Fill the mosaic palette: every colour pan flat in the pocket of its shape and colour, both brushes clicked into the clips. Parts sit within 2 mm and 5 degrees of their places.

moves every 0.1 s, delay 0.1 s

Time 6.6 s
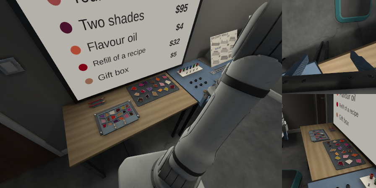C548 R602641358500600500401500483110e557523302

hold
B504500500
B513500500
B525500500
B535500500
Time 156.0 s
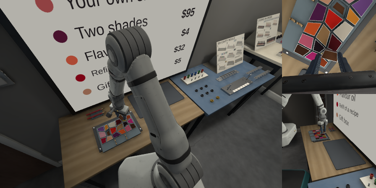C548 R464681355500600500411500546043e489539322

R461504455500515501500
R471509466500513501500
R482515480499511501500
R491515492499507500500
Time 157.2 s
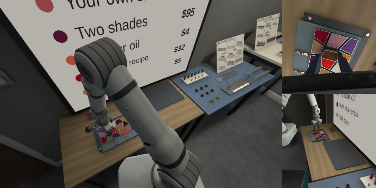C548 R449687338500600500425501567043e478543316

R500506500
R500504500
R500503500
hold
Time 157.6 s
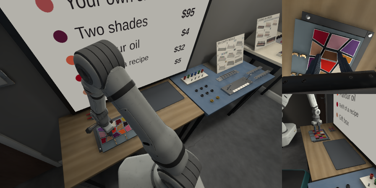C548 R449690337501600499425501567043e476545317

hold
hold
R500500500500500500510
R500500500500500500508
hold
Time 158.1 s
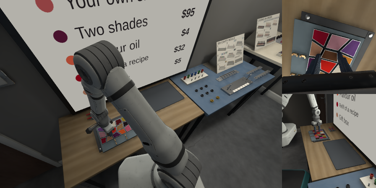C548 R449690337501600500425501567045e476545317

hold
R500496500
R500488500
R497481504500501500500
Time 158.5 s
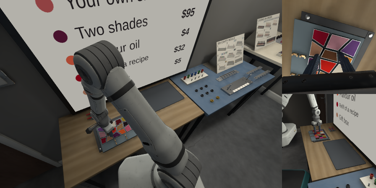C548 R449690337501600500425501567051e477544316

R490478512500504500500
R479481526500507500500
R468488540500510500500
R461495549500512500500
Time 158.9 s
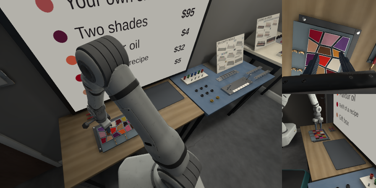C548 R444682342500600500429500570051e479542315

R458499552500513500500
R460501549500513500500
R464504544501512500500
R473510533501511501500
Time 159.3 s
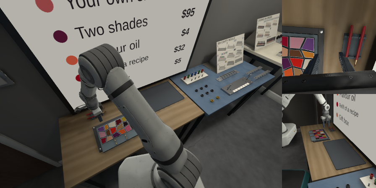C548 R429681362501600499442501581051e474551323

R484516519501508501500
R494515508500506501500
R498508502
hold
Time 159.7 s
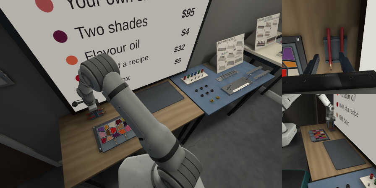C548 R421686371500600499452501588051e470561329

R500500500
hold
R500500500500500500469
hold
hold
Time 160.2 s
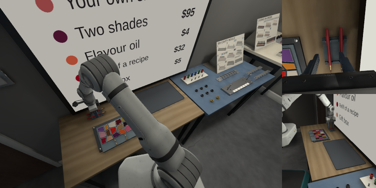C548 R421687372500600499453501588046e470561329

hold
hold
hold
R500501500
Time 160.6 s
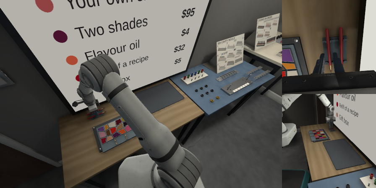C548 R421687372500600499453501588020e470561329

R500506500
R500511500
R500513500
R500511500
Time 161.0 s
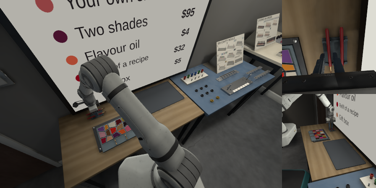C548 R421689372500600499453501588020e469563330

R501507500
hold
hold
hold
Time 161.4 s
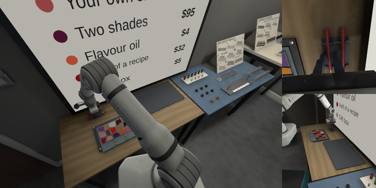C548 R421692372500600499453501588020e468565331

R500499500501500500480
hold
R500499500500500500500
R500500500
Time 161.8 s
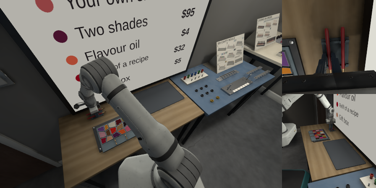C548 R421692372500600500453500588008e468564330

hold
hold
R500499499
R500491499
R501483499
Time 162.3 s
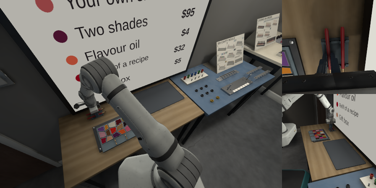C548 R421692372500600500453500588008e468564330

R507477494
R515477487
R528482476
R539488466
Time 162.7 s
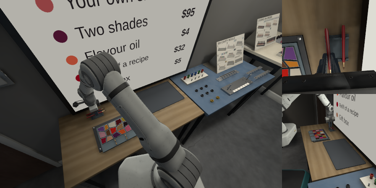C548 R424684369500600500453500588008e472557327

R546495461
R547498460
R547500460
R547500460
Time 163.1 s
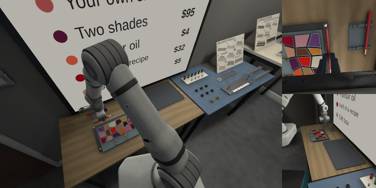C548 R443681353499600500453500588008e481543319

R547500460
R546501461
R542503464
R536507469
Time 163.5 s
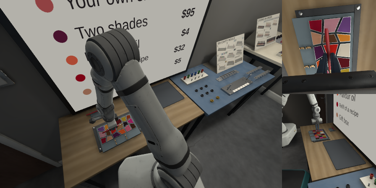C548 R459681339499600500453500588008e487537315

R523513480
R512516490
R503512497
R501505499
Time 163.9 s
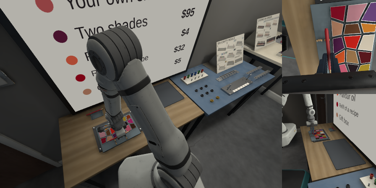C548 R470687330500600500453500588008e486538315

hold
hold
hold
R500503500
R500506500
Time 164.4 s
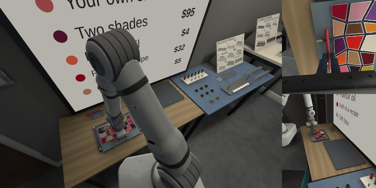C548 R470687330500600500453500588008e486538316

R500508500
R500508500
R500507500
R500507500
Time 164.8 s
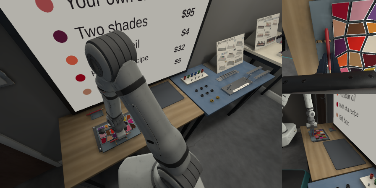C548 R470690330500600500453500588008e484540318

hold
hold
R500502500
R500499500
